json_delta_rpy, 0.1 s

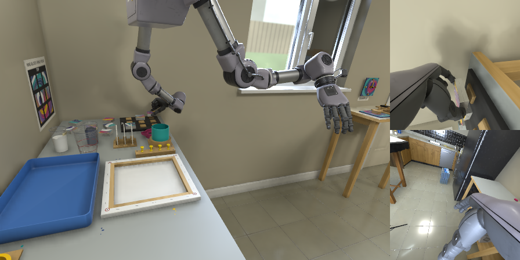R 557 -412 251, 28 -10 -95, -47 -88 -5, 96, tips 15 -12 123, 26 105 124, 5 106 125, -16 106 122, -40 102 103. L 80 474 54, -82 6 -57, 1 -99 -11, 33, tips 15 -14 124, 23 -79 126, 5 -45 63, -12 -42 56, -28 -40 51. Base. Camera -204 -852 474, 39 84 -37, 92 -39 6

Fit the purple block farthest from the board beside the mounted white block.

{"left": {"position": {"x": 0.4, "y": 0.3, "z": -4.3}, "grip": 0.18}}
